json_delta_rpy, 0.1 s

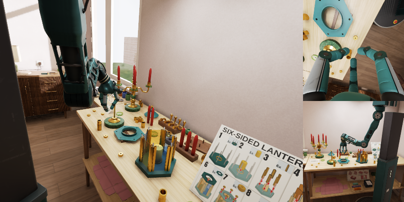R 454 184 199, 5 1 -100, -82 58 -3, 25, tips 0 -21 152, 18 10 153, -18 11 152. Base. Camera -193 -369 544, 86 39 -33, 44 -90 9

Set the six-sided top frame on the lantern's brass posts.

{"arm": {"position": {"x": 10.2, "y": -9.2, "z": -10.6}, "rotation": {"roll": -0.2, "pitch": 0.3, "yaw": 2.4}, "grip": 0.30, "thumb": {"thumb_x": 0.0, "thumb_y": -5.4, "thumb_z": 0.0}, "index": {"index_x": 5.2, "index_y": 2.6, "index_z": 0.0}, "middle": {"middle_x": -4.7, "middle_y": 2.6, "middle_z": 0.0}}}
